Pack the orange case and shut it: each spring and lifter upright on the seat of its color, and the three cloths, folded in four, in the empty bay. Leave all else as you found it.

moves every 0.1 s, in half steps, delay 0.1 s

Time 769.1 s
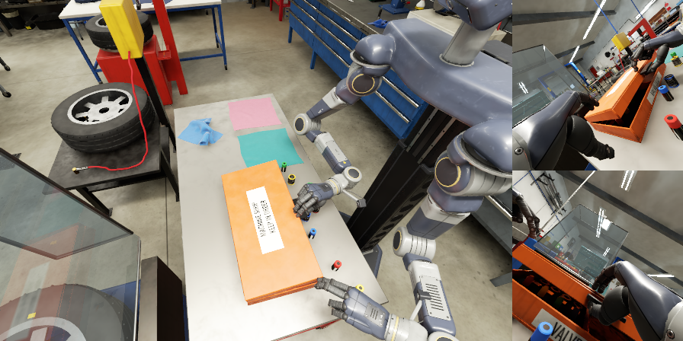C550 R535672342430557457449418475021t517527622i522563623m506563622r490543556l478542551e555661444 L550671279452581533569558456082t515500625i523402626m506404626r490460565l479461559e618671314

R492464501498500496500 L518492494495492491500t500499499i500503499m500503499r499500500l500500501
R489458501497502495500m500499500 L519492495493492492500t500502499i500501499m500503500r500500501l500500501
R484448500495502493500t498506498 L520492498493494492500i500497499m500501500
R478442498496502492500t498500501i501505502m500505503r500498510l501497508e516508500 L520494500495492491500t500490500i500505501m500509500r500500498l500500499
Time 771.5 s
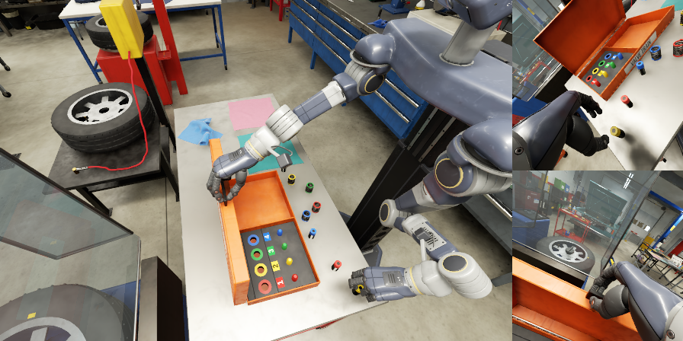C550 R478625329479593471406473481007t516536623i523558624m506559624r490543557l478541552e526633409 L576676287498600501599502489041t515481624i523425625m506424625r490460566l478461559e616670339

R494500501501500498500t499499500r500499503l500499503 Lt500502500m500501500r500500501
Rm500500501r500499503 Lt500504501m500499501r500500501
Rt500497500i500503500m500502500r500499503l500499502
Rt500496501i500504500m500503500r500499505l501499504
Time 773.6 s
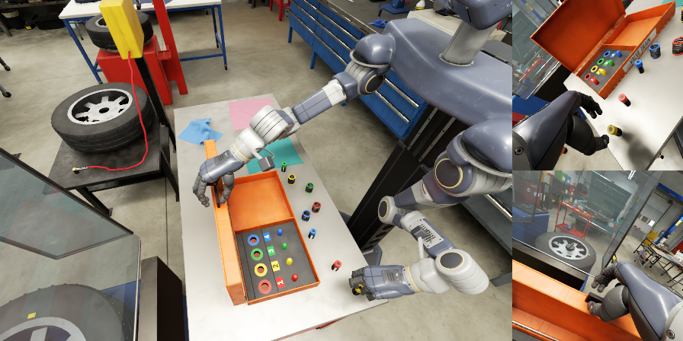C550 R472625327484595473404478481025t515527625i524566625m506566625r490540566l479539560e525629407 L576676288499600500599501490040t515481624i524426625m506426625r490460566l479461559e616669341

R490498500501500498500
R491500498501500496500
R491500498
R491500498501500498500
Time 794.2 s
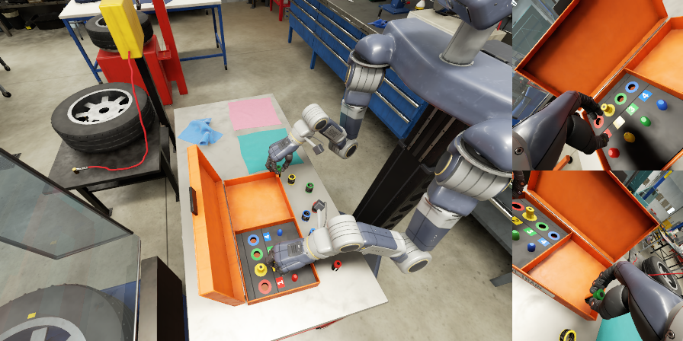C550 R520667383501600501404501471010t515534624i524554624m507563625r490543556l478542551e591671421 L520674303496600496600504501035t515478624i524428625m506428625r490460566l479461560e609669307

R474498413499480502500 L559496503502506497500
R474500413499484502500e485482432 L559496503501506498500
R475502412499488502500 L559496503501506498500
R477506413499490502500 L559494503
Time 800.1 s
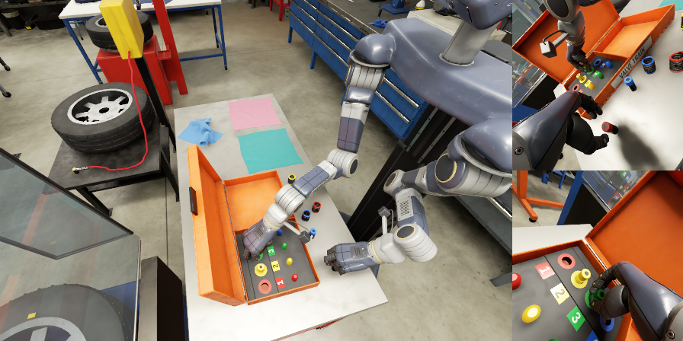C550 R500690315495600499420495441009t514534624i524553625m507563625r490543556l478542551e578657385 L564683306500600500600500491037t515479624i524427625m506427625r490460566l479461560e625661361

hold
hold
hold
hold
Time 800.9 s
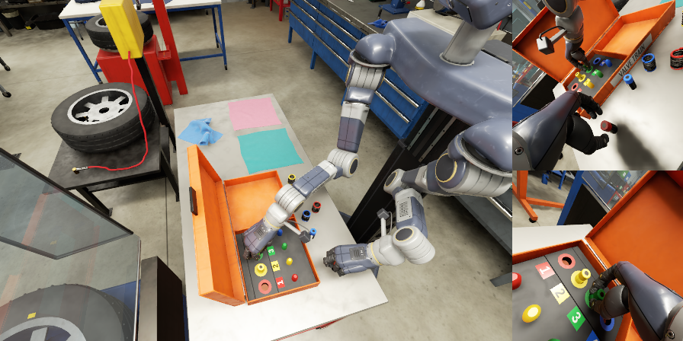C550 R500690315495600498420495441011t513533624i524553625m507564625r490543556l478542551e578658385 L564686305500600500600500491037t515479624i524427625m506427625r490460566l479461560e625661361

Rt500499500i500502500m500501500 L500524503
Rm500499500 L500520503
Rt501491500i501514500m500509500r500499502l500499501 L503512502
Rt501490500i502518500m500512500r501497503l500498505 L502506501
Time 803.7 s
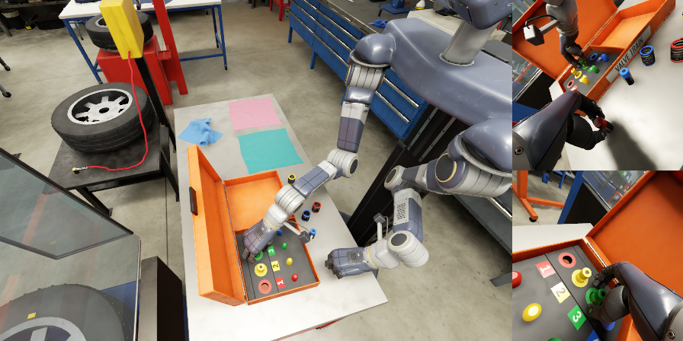C550 R500691315495600499420495441034t515522625i524571625m506571625r490540566l478539560e578658385 L564692305500600500600500491012t515468624i524439626m507443625r490460561l479460555e626659364

R502480501 L502478501r500499497l500500498
R502458501 L503454500
R503438502 L501428496i498509497r500499498l500499498
R509428507m500501500 L495412491
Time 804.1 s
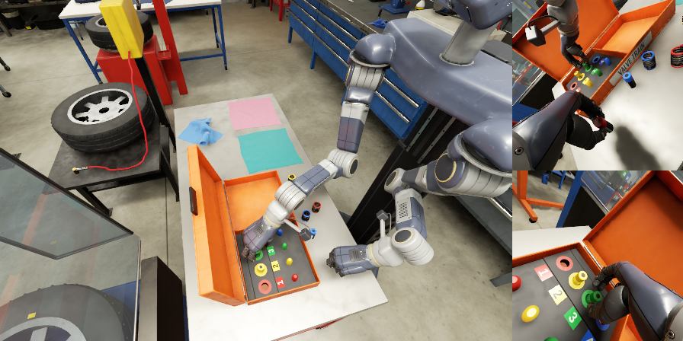C550 R500685315495600499420495441034t515522625i524571625m506571625r490540566l478539560e578657384 L564685305500600500600500491012t515468624i524439626m507443625r490459558l479460553e626660362

R528440522501496498500 L476422476t502486496i498510496m499505498r499499499
R547460537502494497500t500499500i500501501 L454444459501502498500t503484495i498511496m499506497l500499499
R558476546501494496500 L437466448t503483495r499499499
R563484549501492496500i500502500m500501500 L428480446i498511496r500499499
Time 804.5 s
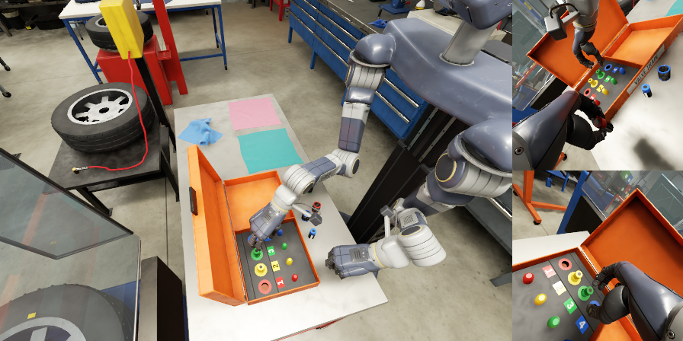C550 R507674321496600499421496438035t515522625i524572625m506572625r490540566l478539560e579657384 L557671298501600500599499490011t515468624i524439626m506444624r490458557l478459551e621670337

R567488550501492496500t500499500 L419490454499498502500m500505498r500498499
R567490550502492497500t500499500m500501500 L412494467e472488402
R570494544502492497500m500501500 L408500481499496502500e470484418
R575498534501492496500 L407506493499494502500e465484437
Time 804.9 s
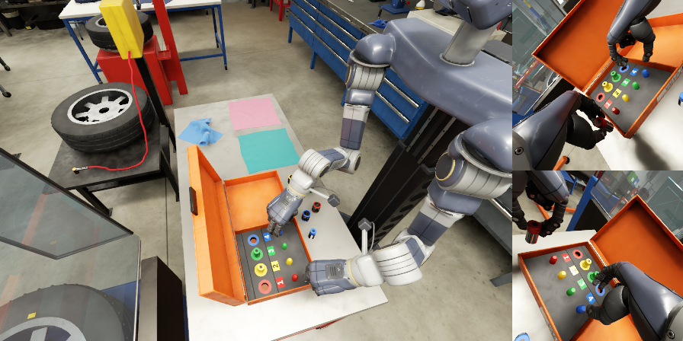C550 R521671331498600500425498434037t515521625i524573625m506573625r490540566l478539560e585663393 L539669289501600500600499491011t515468624i525439626m506444624r490457556l478458551e615670311

R580506522501490496500 L405510504499492502500e460484451
R581512513501486498500 L405512507499492502500
R582514503501486498500 L405516507500494503500
R576518496501488498500 L411522509500494503500i497513496m500504499
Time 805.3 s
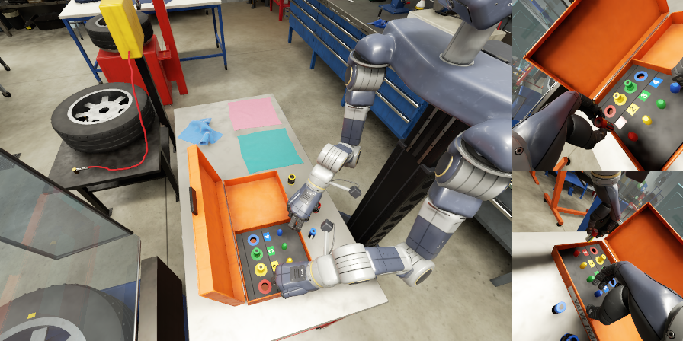C550 R539673335500600500431500428037t515521625i524573625m506573625r490540566l478539560e590668404 L518672289502600500600498496011t515468624i525439626m506444624r490457556l478458551e605665298

R556530496500492500500 L437538509
R533542500500496500500 L464552507498498503500
R516540502 L485548506
R506530502 L495536506
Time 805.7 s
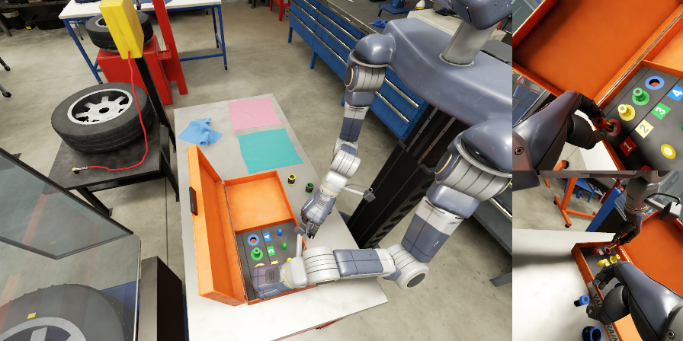C550 R549680334500600501435500424038t515521625i524573625m506573625r490540566l478539560e592670413 L505681290501600500600499498011t515468624i524439626m506444625r490457556l478458551e599663296

R502516501 L499520504
hold
hold
hold
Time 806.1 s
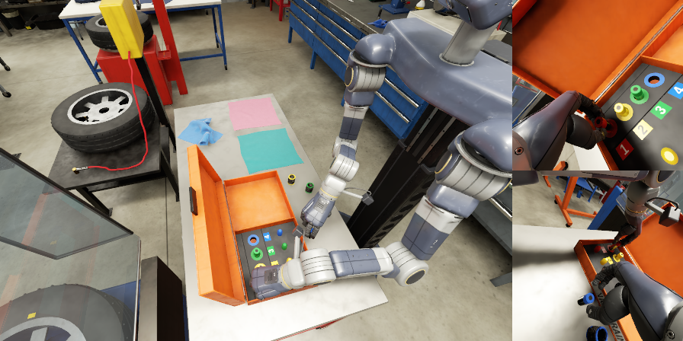C550 R549683333500600501435500424038t515521625i524573625m506573625r490540566l478539560e592670416 L505685291501600500600499498011t515468624i524439626m506444625r490457556l478458551e600664298

hold
L503498500501500506500
L504498498503498510500
L504498498503500510500
L502498497503500510500
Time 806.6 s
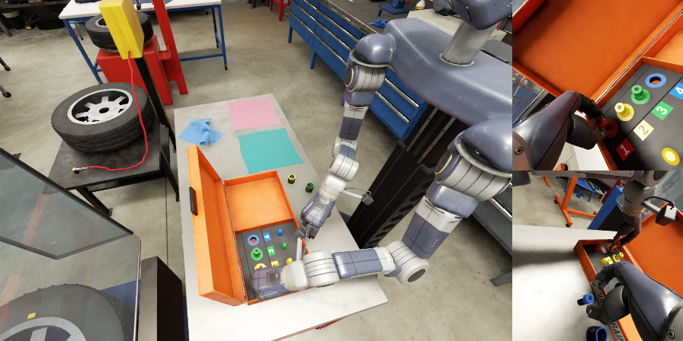C550 R549683333500600501435500424038t515521625i524573625m506573625r490540566l478539560e592670416 L505685290496600501600504499011t515468624i524439626m506444625r490457556l478458551e602665299

L502500497
L502500501500500503500
hold
L502500501
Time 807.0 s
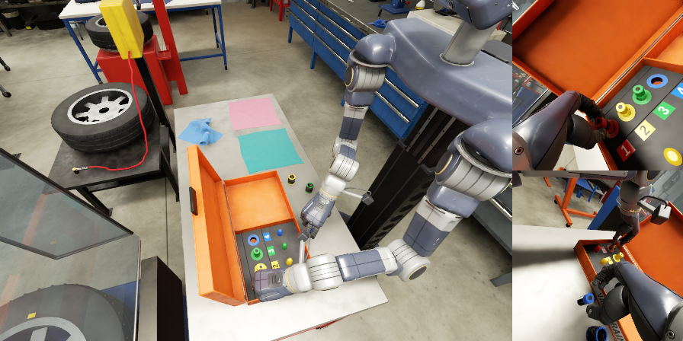C550 R549683333500600501435500424038t515521625i524573625m506573625r490540566l478539560e592670416 L505685290493600502600507499011t515468624i524439626m506444625r490457556l478458551e604666301

L502502501
hold
L502502504
L500504503
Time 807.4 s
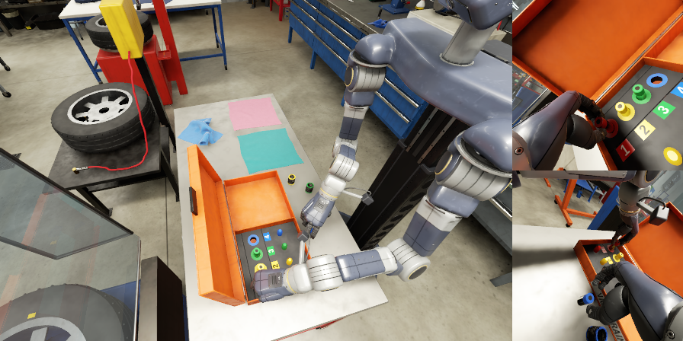C550 R549683333500600501435500424038t515521625i524573625m506573625r490540566l478539560e592670416 L505686290493600502600507499011t515468624i524439626m506444625r490457556l478458551e604666301

L502504501i497514495
L502504501
L502504501
L503506502
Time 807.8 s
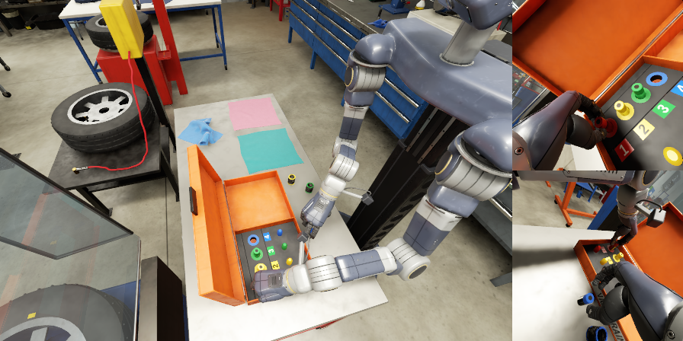C550 R549683333500600501435500424038t515521625i524573625m506573625r490540566l478539560e592670416 L505687290493600502600507499011t515468624i524439626m506444625r490457556l478458551e605667302

L503506502
L502506501
L500506503
L500504503
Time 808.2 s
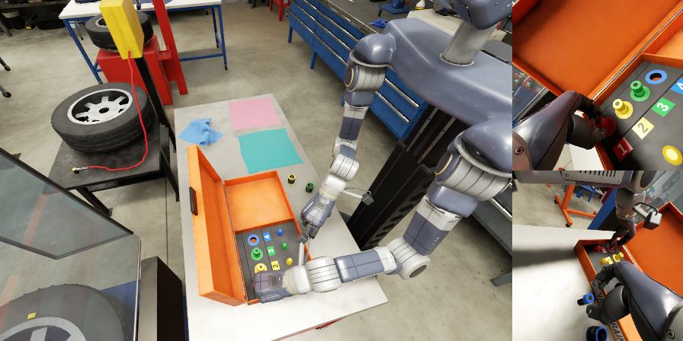C550 R549683333500600501435500424038t515521625i524573625m506573625r490540566l478539560e592670416 L505689290493600502600507499011t515468624i524439626m506444625r490457556l478458551e605667303

L502502501
L502502501
L502502501
L503504502t503484495m500503499
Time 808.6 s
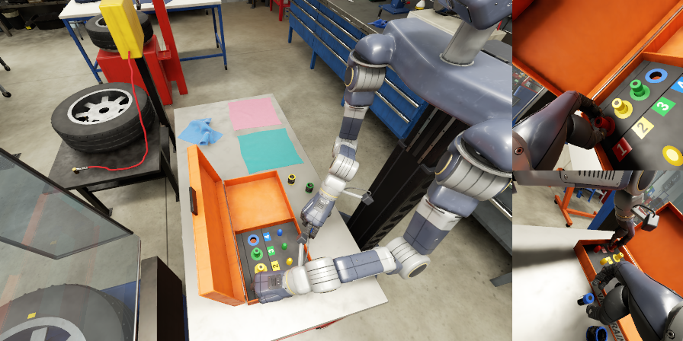C550 R549683333500600501435500424038t515521625i524573625m506573625r490540566l478539560e592670416 L505690290492600502600508499011t515468624i524439626m506444625r490457556l478458551e605667303

L503506502
hold
L503508502
L503510502
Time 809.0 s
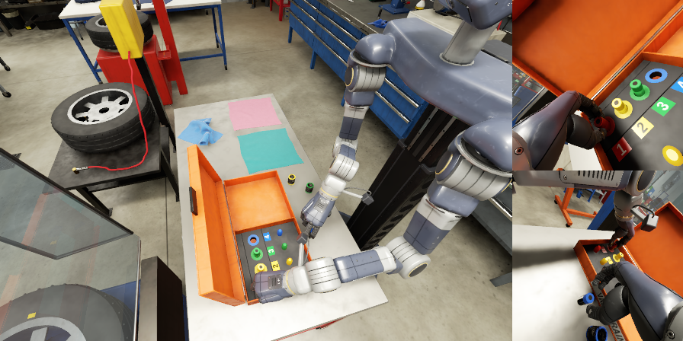C550 R549683334500600501435500424038t515521625i524573625m506573625r490540566l478539560e592670416 L505690290492600502600508499011t515468624i524439626m507444625r490457556l478458551e606667303

L502498501500500500500
hold
hold
hold
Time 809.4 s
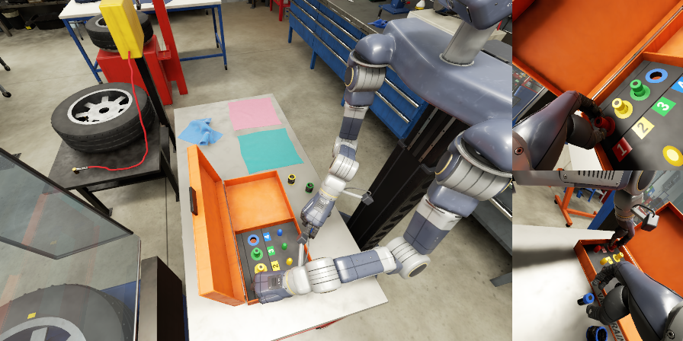C550 R549683333500600501435500424038t515521625i524573625m506573625r490540566l478539560e592670416 L505690289492600502600508499011t515468624i524439626m507444625r490457556l478458551e606667303

hold
hold
R502504501500486500500t500502500m500499500 L502500504t502490497i498510497m500502499
R502508504497472500500t501507499i499498500m500497499r500500499l501501499 Lt500498500i500502500m500501500
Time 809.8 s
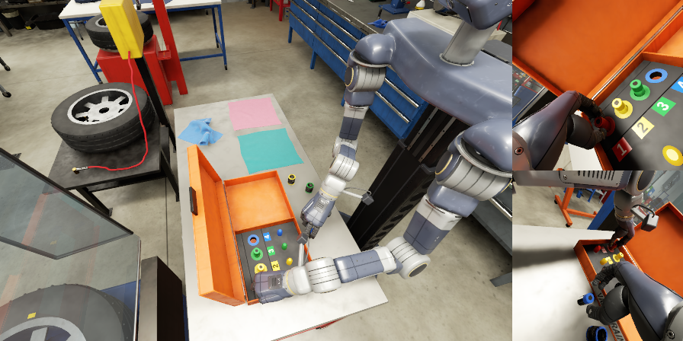C550 R549683333500600501436500423038t515521625i524573625m506573625r490540566l478539560e592670416 L505690289492600502600508499011t515468624i524439626m507444625r490457556l478458551e606667303

R502514504497468500500t500501500i500498500m500498500r500501500l501500500 Lt500501500i500499500m500499500
R500518503500470500500t500505499i500498500m500498500r500500499
R502522501500480500500t500498500m500500501r500500501 Lt500501500i500498500m500498500
R502522501500490500500t500498500 L502500501t500499500i500501500m500499500
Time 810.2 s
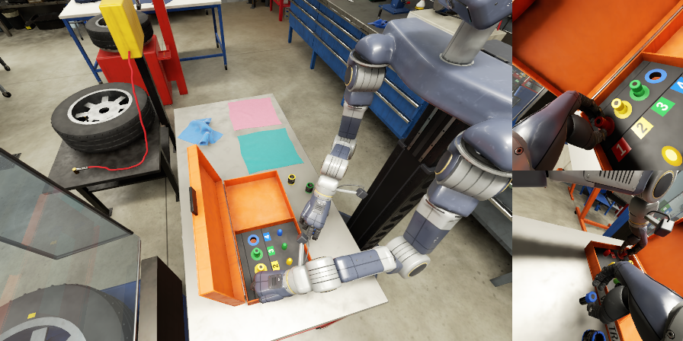C550 R549687334500600500454500411031t515525624i524571625m506571625r490540566l479539560e591671418 L505690290492600502600508499014t515470624i524437626m507443625r490457556l478458551e606667303

R500520503 Lt500506500i499494500m500492500r500501501l500500501
R502518501 Lt500510500i499491499m500484500r500502503l500500503
R502512501 Lt500509500i499492499m500486500r500504505l500501503
R502508501 Lt500503500i500496499m500493500r500502506l501502506
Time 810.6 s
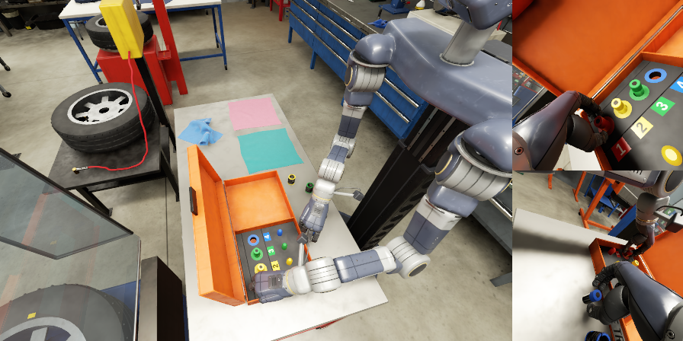C550 R549691334500600500457500410033t515523624i524571625m506571626r490540566l479539560e591671421 L505690290492600502600508499030t515476625i524430626m507432625r490458558l478459553e606667303

Ll500501503
Li500501500r500500503l500500503
Lr500500502l500500502
Lr500500502
Rt500504500i500497500m500495499 Lr500500502
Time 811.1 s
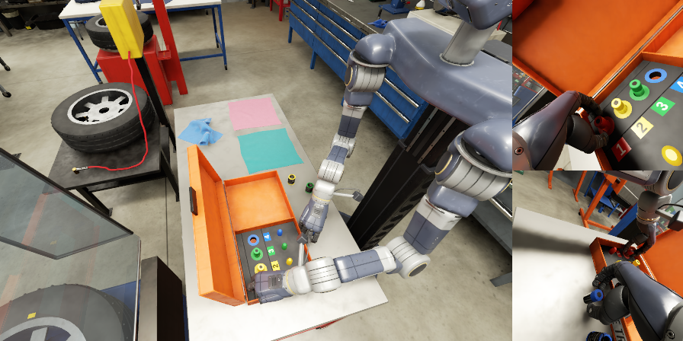C550 R549692334500600500456500410034t515523624i524571625m506571626r490540566l479539560e591671421 L505690290492600502600508499033t515477625i524429626m507429625r490460564l478460558e606667303

Ri500496500m500494499 Lr500500502l501500501
Rt500504500i500496500m500494500
Rt500504500i500496500m500495500
Ri500496500m500496500 Ll500501501
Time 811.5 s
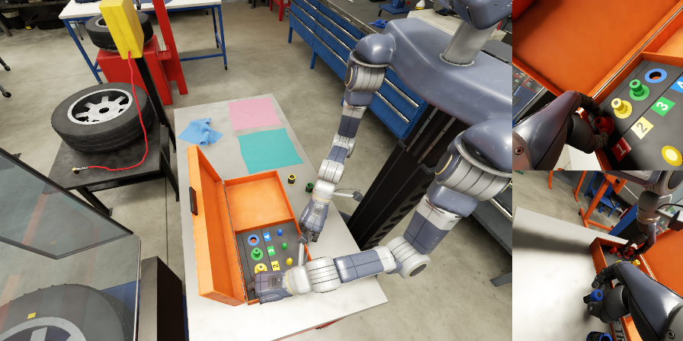C550 R549692334500600500456500410025t515526624i524567625m506565625r490540566l479539560e591671421 L505690290492600502600508499033t515477625i523429626m507429625r490460566l479460559e606667303

Rt500504500i500496500m500495500
Rt500504500i500496500m500495500
Rt500504500i500496500m500495500
Rt500499500i500496500m500500499
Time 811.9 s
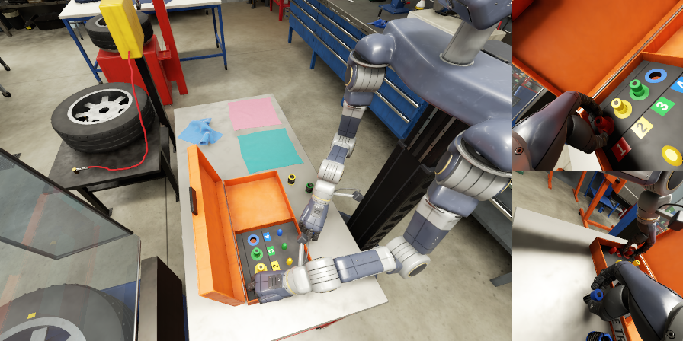C550 R549692334500600500456500410017t515529624i524562625m506561626r490540566l479539560e591671421 L505690290492600502600508499033t515477625i523429626m507429625r490460566l478461560e606667303

Ri500495500m500501499
Ri500497500
Rt501509498i499499499m500495499r500500499l500500499
Rt501515496i499497498m500493498r500500497l500500497
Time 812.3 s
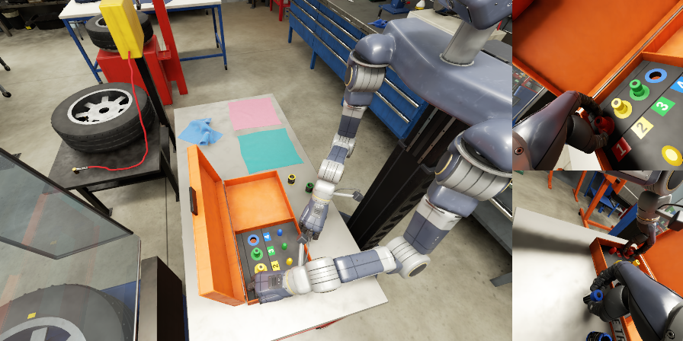C550 R549692334500600500456500410017t515528625i524559626m506561625r490540566l479539560e591671421 L505690290492600502600508499033t515477625i523429626m507429625r490460566l478461560e606667303

Rt501511498i499499499m500495499
Rt500510498i499497499m500495498r500500497l501500497
Rt500511497i499495499m500494498r500500497l501501497
Rt501512496m500493497r500500497
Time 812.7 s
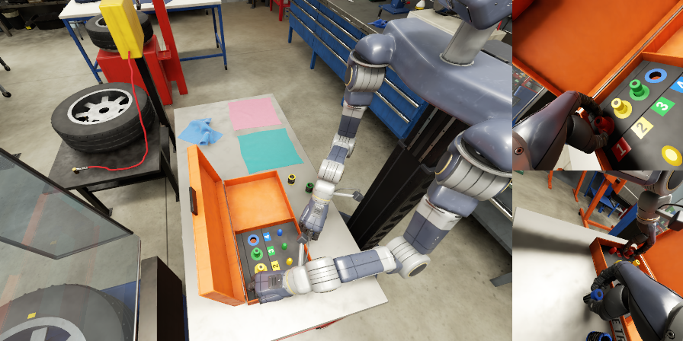C550 R549692334500600500456500410014t515531624i523560625m506560625r490540563l479539556e591671421 L505690290492600502600508499033t515477625i523429626m507429625r490460566l478461560e606667303

Rr500500497l500500498
Rt501513496i499495498r500500497l500500498
R502496501m499492497l500500498 L502496501
R503476502i499494498r500501497l500501498 L502480501
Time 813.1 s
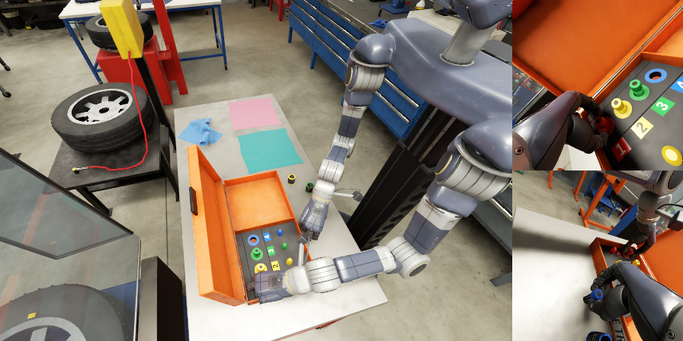C550 R549692334500600500456500410014t516531624i523560625m507560625r490540559l479539553e591671421 L505690290492600502600508499033t515477625i523429626m507429625r490460566l478461560e606667303

R502452501t501514496 L502458501
R499426502l500501499 L504438501
R495410503t501515496r499501499l500501499 L511428499
R469424507500510500500t501517495i499493497m500491496 L531440486500506497500
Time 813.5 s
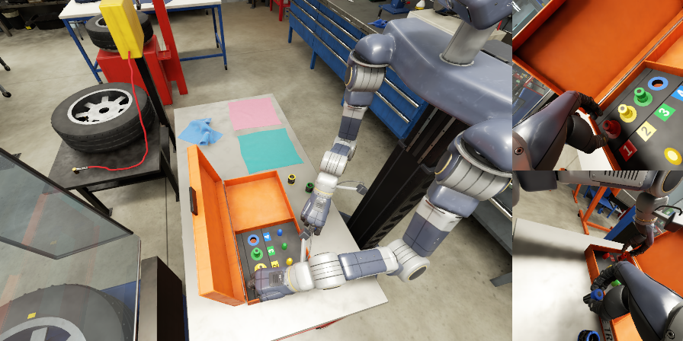C550 R549680334500600500457500410013t516531624i524559625m506560625r490541557l479541552e591670416 L506680289492600502600508499033t515477625i523429626m507429625r490460566l478461560e604666301

R440448509500520500500r499501499l500501499 L552456472499512494500
R419470510500528500500r500502499e489484446 L564468466498512493500
R409486513500530500500e485484450 L567474466498512493500
R406494510500532500500 L570478466498514493500
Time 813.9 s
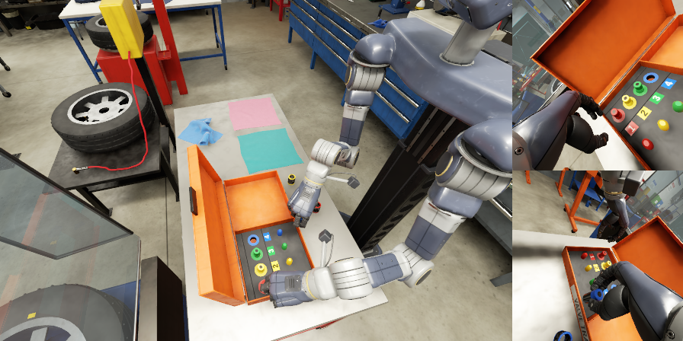C550 R535670335500600500443500418013t516531624i524559625m507560625r490542556l478542551e588667404 L517671283496600501600504491033t515477625i523429626m507429625r490460566l478461560e604665297

R404498503500534500500 L571478467498514493500
R405502492499534502500 L572482470499510494500
R407508483499532502500 L575486472501508496500
R410516475499532502500 L578490478500504497500
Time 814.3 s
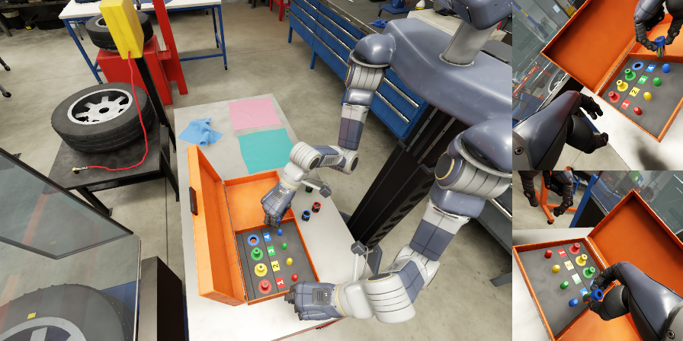C550 R513671335501600500424500435013t516531624i524559625m507560625r490543556l478542551e583663394 L532667276499600500598501483033t515477625i523429626m507429625r490460566l478461560e608665296

R419522470500530503500 L578494482
R443536476499520504500i499494498m499490495 L568498487
R470548484498510506500 L559498490
R489548491495506506500e510508510 L546498493
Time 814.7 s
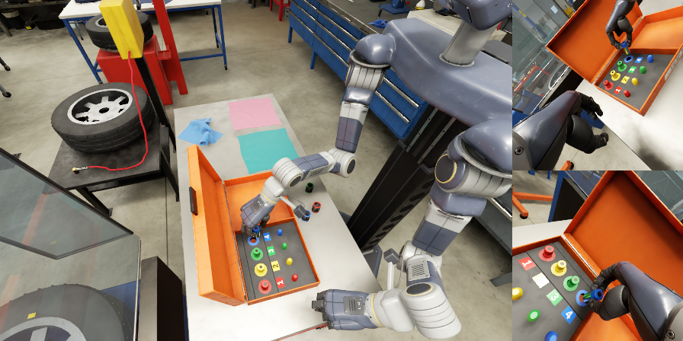C550 R498677329500600500414500450013t516531624i524559625m506560625r490543556l478542551e576658386 L548666271500600500598500481033t515477625i523429626m507429625r490460566l478461560e614667300

R498536496496502505500 L532498497
R503518500 L517498501
hold
R502500501499500502500
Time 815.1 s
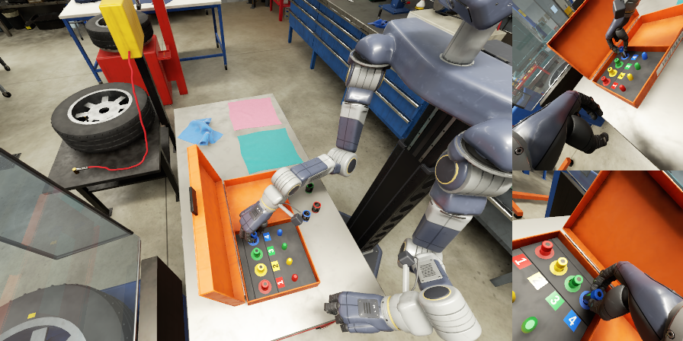C550 R497684328498600498413497451013t516531624i524559625m506559625r490543556l478542551e578660388 L554666270500600500598500481033t515477625i523429626m507429625r490460566l478461560e615668302

R502498501
L502498501
hold
hold
R500500503503500500500
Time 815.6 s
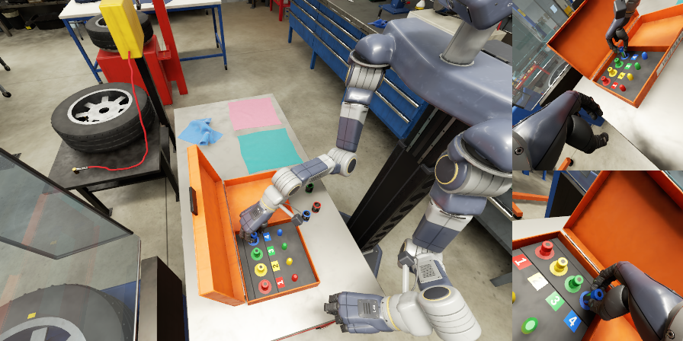C550 R497684328497600498413496451013t516531624i524559625m506559625r490543556l478542551e578660388 L554666270500600500598500481033t515477625i523429626m507429625r490460566l478461560e615668302

R499502504504500501500
R499500504504500501500
R499500504
hold
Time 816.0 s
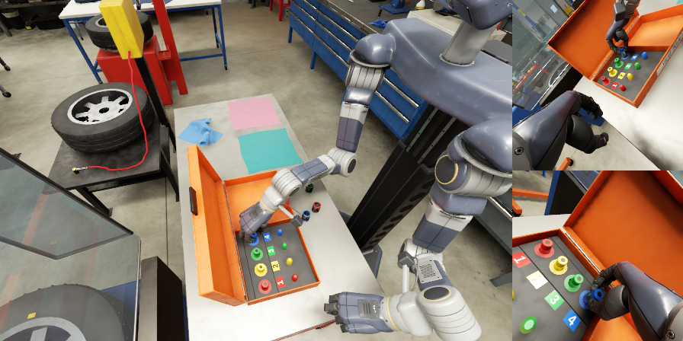C550 R497685328497600501413498451013t516531624i524559625m506559625r490543556l478542551e578659388 L554666270500600500598500482033t515477625i523429626m507429625r490460566l478461560e615668302

R500500503t500516495
hold
R500502503
R500502503502500501500
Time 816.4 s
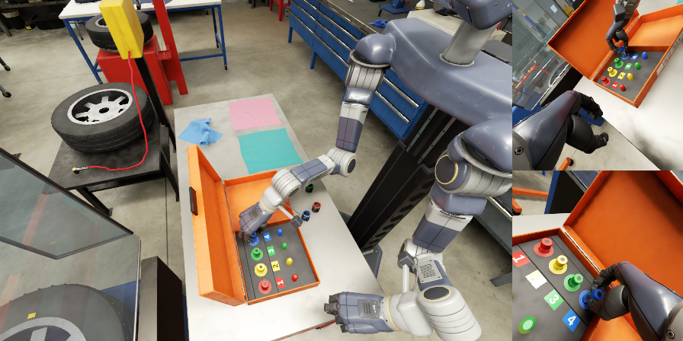C550 R496685328497600501413498451013t516531624i524559625m506559625r490543556l478542551e578659388 L554666270500600500598500481033t515477625i523429626m507429625r490460566l478461560e615668302

R503502502
R503502502
R502504501
R502504501
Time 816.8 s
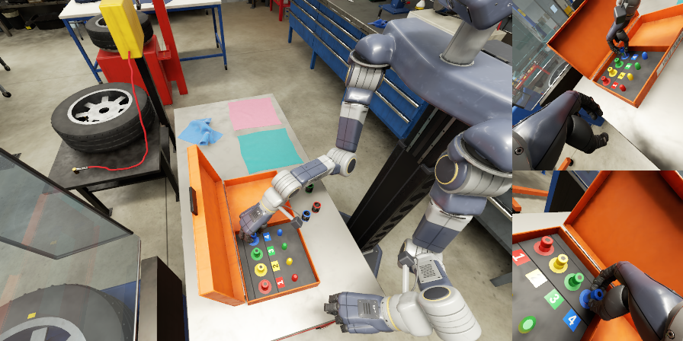C550 R496686328496600502413498451013t515531624i524559625m506559625r490543556l478542551e578660388 L554666270500600500598500482033t515477625i523429626m507429625r490460566l478461560e615668302

R500506503
R500506503
R503506502
R503506502
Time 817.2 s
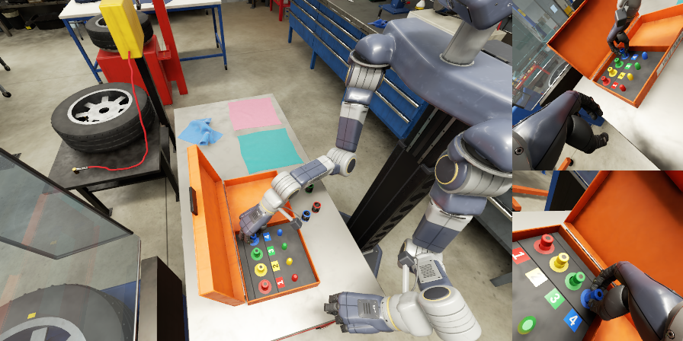C550 R496688328496600502413498451013t515531624i524559625m506559625r490543556l478542551e578660389 L554666270500600500598500482033t515477625i523429626m507429625r490460566l478461560e615668302

R502506501
R500504503
R500504503
R500504503m500489494
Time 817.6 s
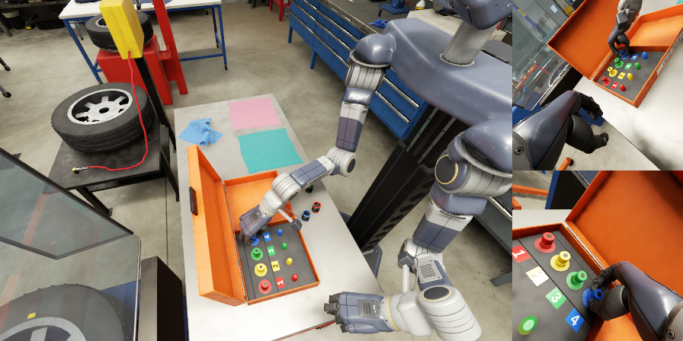C550 R496689328496600502413498451013t515531624i524559625m506559625r490543556l478542551e578660389 L554666270500600500598500482033t515477625i523429626m507429625r490460566l478461560e615668302

R503502502
R503502502
R502502501
R502504501
